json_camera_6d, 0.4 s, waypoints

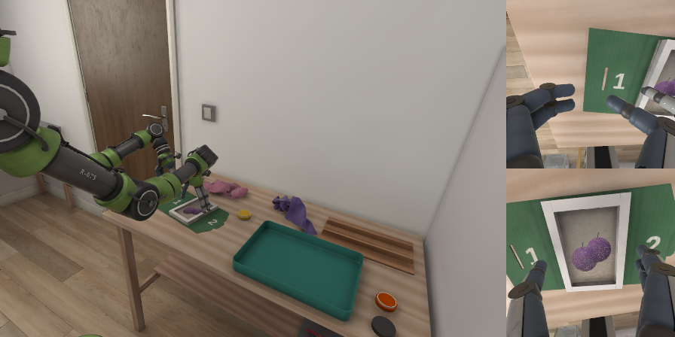R -250 141 1126, -7 91 41, 79 30 -54, 126, tips 0 -75 145, 12 73 147, -12 74 147. L -388 68 1211, -6 91 41, 79 29 -53, 40, tips 0 29 129, 12 -28 130, -12 -28 130. Base. Camera 1412, 6 -91 -41
{"right": {"position": [-0.250, 0.141, 1.126], "rotation": [0.614, -0.283, 0.737, 0.787, 0.300, -0.540], "gripper": 0.126, "thumb": [0.000, -0.075, 0.145], "index": [0.012, 0.073, 0.147], "middle": [-0.012, 0.074, 0.147]}, "left": {"position": [-0.388, 0.068, 1.211], "rotation": [0.605, -0.293, 0.740, 0.794, 0.295, -0.532], "gripper": 0.040, "thumb": [0.000, 0.029, 0.129], "index": [0.012, -0.028, 0.130], "middle": [-0.012, -0.028, 0.130]}, "base": [0.000, 0.000, 0.000]}

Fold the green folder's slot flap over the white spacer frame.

{"right": {"position": [-0.249, 0.138, 1.125], "rotation": [0.601, -0.285, 0.746, 0.796, 0.292, -0.530], "gripper": 0.126, "thumb": [0.000, -0.073, 0.145], "index": [0.012, 0.072, 0.147], "middle": [-0.012, 0.072, 0.147]}, "left": {"position": [-0.388, 0.068, 1.211], "rotation": [0.599, -0.299, 0.743, 0.798, 0.294, -0.525], "gripper": 0.040, "thumb": [0.000, 0.029, 0.130], "index": [0.012, -0.028, 0.130], "middle": [-0.012, -0.028, 0.131]}, "base": [0.000, 0.000, 0.000]}
